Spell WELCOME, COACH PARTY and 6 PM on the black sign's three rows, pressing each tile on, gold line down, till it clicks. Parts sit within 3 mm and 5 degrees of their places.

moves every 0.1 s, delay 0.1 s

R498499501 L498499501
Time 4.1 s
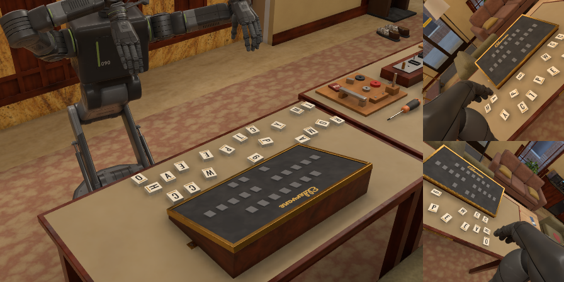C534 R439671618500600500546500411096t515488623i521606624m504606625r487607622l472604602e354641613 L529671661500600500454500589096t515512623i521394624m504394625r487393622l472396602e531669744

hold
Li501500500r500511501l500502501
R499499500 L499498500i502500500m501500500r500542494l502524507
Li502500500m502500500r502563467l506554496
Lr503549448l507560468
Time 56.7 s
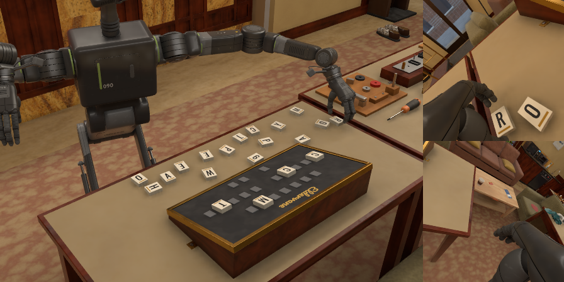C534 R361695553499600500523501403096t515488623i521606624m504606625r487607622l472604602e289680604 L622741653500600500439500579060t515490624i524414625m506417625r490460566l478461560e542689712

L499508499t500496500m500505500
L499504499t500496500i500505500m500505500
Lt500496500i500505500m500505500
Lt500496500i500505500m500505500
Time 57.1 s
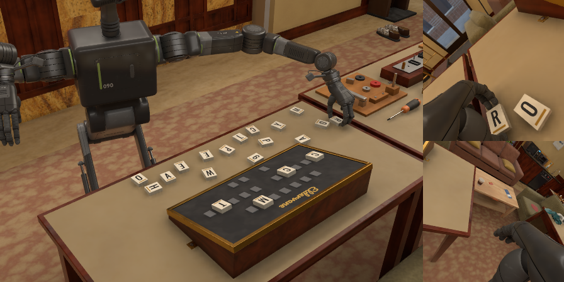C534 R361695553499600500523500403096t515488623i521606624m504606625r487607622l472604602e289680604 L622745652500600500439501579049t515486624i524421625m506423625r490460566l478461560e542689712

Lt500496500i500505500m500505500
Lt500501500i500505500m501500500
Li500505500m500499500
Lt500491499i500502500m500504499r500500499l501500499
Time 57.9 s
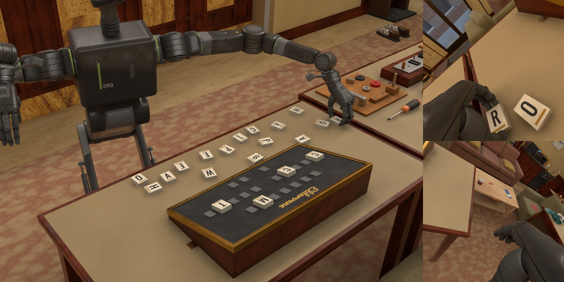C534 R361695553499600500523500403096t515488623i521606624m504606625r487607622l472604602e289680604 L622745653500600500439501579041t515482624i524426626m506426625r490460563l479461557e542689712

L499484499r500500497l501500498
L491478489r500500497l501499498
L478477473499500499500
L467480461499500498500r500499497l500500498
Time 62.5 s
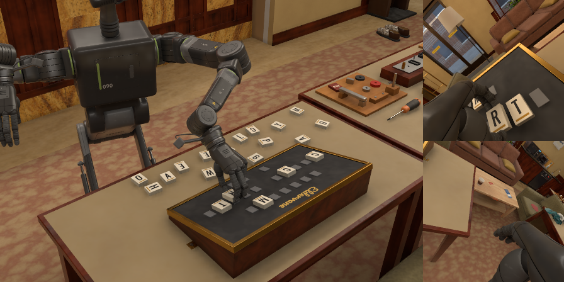C534 R360695552500600501523501403096t515488623i521606624m504606625r487607622l472604602e289680604 L517725519517597481439526575040t515482624i524427625m506427625r490457556l478458550e521669621

L502507499
L502506499
L502505500
L502505501
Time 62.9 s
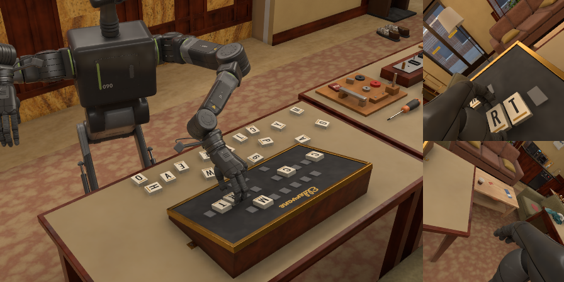C534 R360695552500600501523501403096t515488623i521606624m504606625r487607622l472604602e289680604 L518728518518597481439526575040t515482624i524427625m506427625r490457556l478458550e520671620

hold
hold
hold
L501501501t501482497i499509499m500510498
L500499502t500494499i500503499m500503499
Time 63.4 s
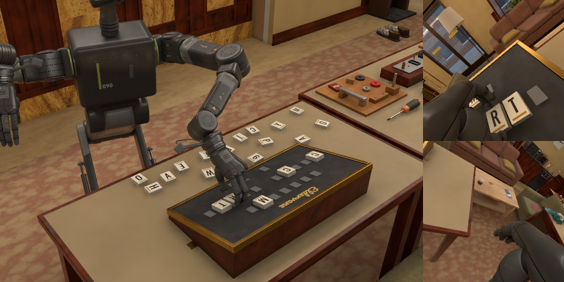C534 R360695552500600501523501403096t515488623i521606624m504606625r487607622l472604602e289680604 L518729518518596481439526575040t515482624i524427625m506427625r490457556l478458550e520671619

Lt500501500i500499500m500499500
Lt500501500i500499500m500499500
Lt500501500i500498500m500499500
L500497502t500502500i500498500m500498500
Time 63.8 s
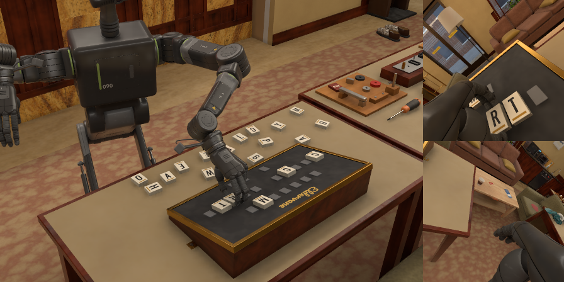C534 R360695552500600501523501403096t515488623i521606624m504606625r487607622l472604602e289680604 L518729518518597481439526575045t515484624i524425625m507425625r490457556l478458550e520671620

L499491503t500505500i500494500m500494500r500501501l500501501
L498485505t500510500i500490500m500488500r500500503l501503503
L493487511503501503500t500508500i500490500r500501505l500501504e502487505
L488494517505501506500r500503505l500501503e504490506
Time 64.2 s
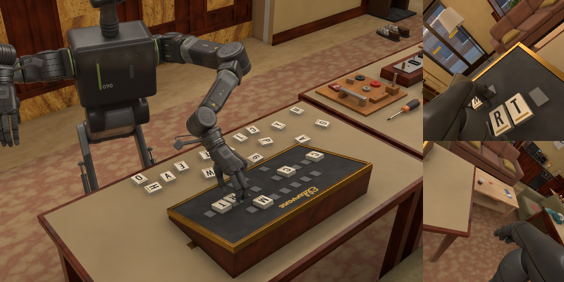C534 R360695552500600501523501403096t515488623i521606624m504606625r487607622l472604602e289680604 L517725519518597481439526575061t515491624i524416625m507415625r490457558l478460553e521670620

L487501520506500507500r500502505l501501505
L489507519506500507500r500501505l501501504
L494510510504500505500l501500504
L499513503
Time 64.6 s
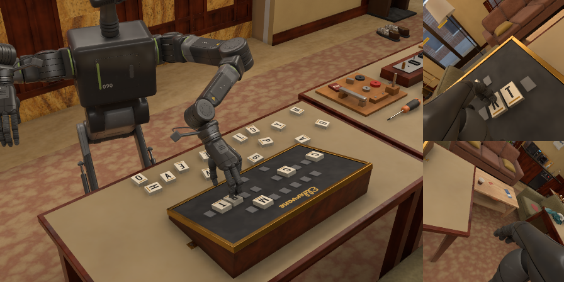C534 R360695552500600501523501403096t515488623i521606624m504606625r487607622l472604602e289680604 L512727527508599489437514577067t515494624i524413625m507412625r490460565l479461558e523667623

L503517498
L504524497
L504524498m500499501
Lm500498502
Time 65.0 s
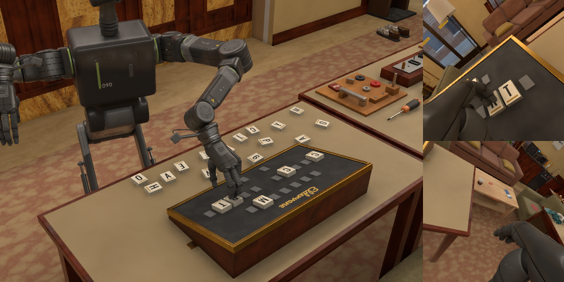C534 R360695553500600500523500403096t515488623i521606624m504606625r487607622l472604602e289680604 L512728526510599486437517576065t515494624i523415625m506414624r490460566l479461560e523669623

L503523499i501497501m500497502
Li501496501
Li501495501m501495502
L502515501i501494501
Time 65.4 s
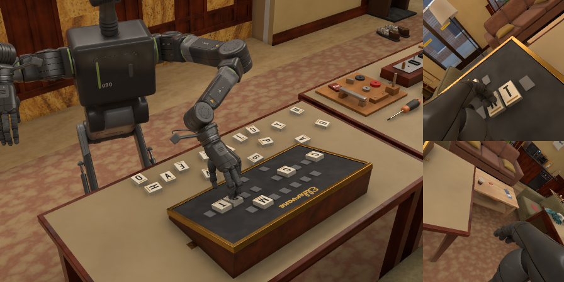C534 R360695553500600500523500403096t515488623i521606624m504606625r487607622l472604602e289680603 L512728526510598485437518576064t515494624i523415625m506415624r490460566l479461560e523670623

L500502504m501494502e499494500
L498492509506502503500i502494501m501495502e503489506
L495484517505504503500m501496502e507485511
L492482529504505503500i500501500m501499501
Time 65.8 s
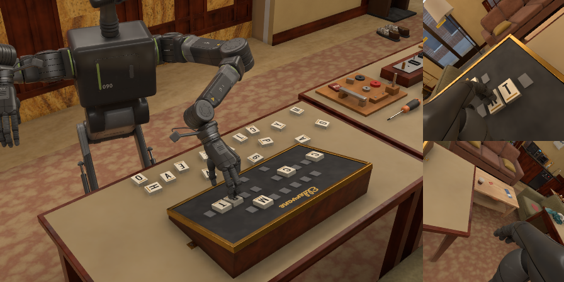C534 R361695552500600501523501403096t515488623i521606624m504606625r487607622l472604602e289680603 L511727528508599489438513578070t515494624i525409626m507409626r490460566l479461560e524668624

L489489543504507502500i499503499m500503499
L489498550504509502500i499503499
L489506550504509502500e522498532
L490512548504509503500e520501531
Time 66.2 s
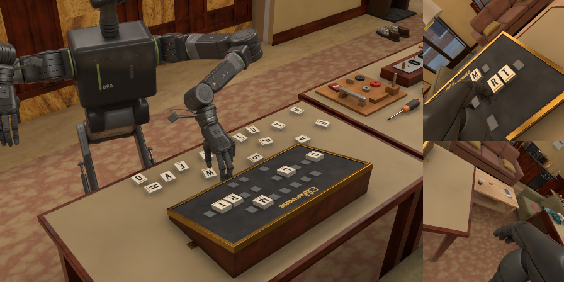C534 R360695553500600500523500403096t515488623i521606624m504606625r487607622l472604602e289680604 L506724545505600494447508584068t515494624i524412625m507412626r490460566l479461560e532664634

L490515547504509503500e518503530
L491520544504509502500e516508527
L492522538503508502500e514510524
L494523528503506502500
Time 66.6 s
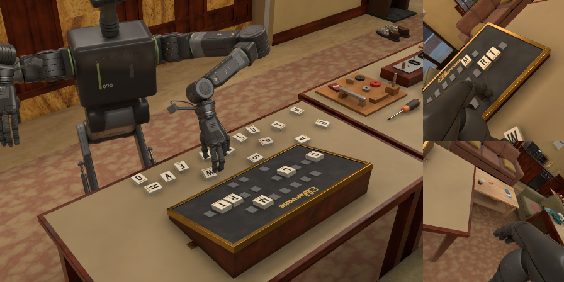C534 R360695552500600501523501403096t515488623i521606624m504606625r487607622l472604602e289680604 L502730564501600498457502590068t515494624i524412625m507412626r490460566l479461560e539665647

L497519516
L499512506
hold
hold
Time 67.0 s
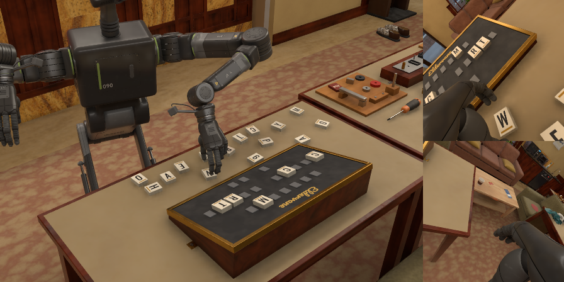C534 R360695552500600501523501403096t515488623i521606624m504606625r487607622l472604602e289680604 L501737570500600500461500592068t515494624i524412625m507412626r490460566l479461560e542669651

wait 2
L500499501
L500501501t500497500i500504500m500503500
L501508500500501500500t500495500i500506500m500505500
L502515500t500495500i500506500m500505500
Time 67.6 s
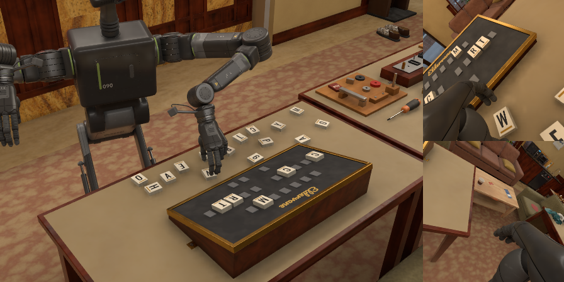C534 R360695552500600501523501403096t515488623i521606624m504606625r487607622l472604602e289680604 L501738569500600500461500592064t515493624i524414625m507413626r490460566l479461560e542669651

L502516500t500495500i500506500m500505500
L501513500t500495500i500505500m500505500
L500508501t500496500i500505500m500505500
L500504501t500496500i500505500m500506500
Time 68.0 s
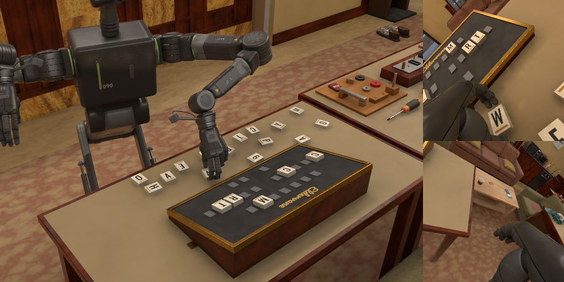C534 R360695552500600501523501403096t515488623i521606624m504606625r487607622l472604602e289680604 L501744569500600500462500592051t515487624i524422625m507420626r490460566l479461560e542672650

L500501501t500496500i500504500m500506500
Lt500496500i500504500m500506500
Lt500501500i500499500m500506500
Lt500492499i500502500m499503499l500500499
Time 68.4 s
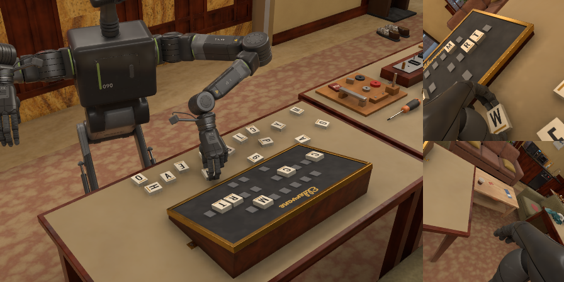C534 R360695552500600501523501403096t515488623i521606624m504606625r487607622l472604602e289680604 L501745569500600500462500592044t515485624i524426625m507426626r490460566l479461560e542673649

Lt501482497i499507499m499506497r500500497l500500497
Lt502475495i499511498m499509496
Lm500511496r500500497l501500497
Lt501477495i499512498m500512497r500500497l501499498
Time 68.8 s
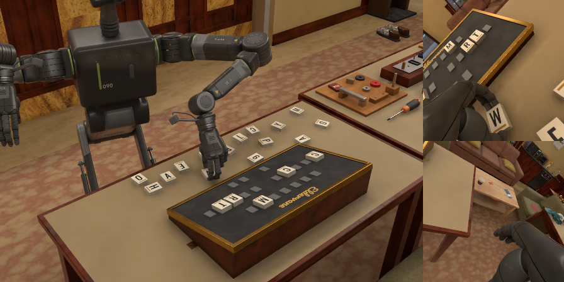C534 R360695552500600501523501403096t515488623i521606624m504606625r487607622l472604602e289680604 L501745569500600500462500592041t515482624i524426625m506426625r490460563l479461557e542673649

Ll501499498
Lr500500497l500500498
hold
L500500500r500499497l500500498
hold
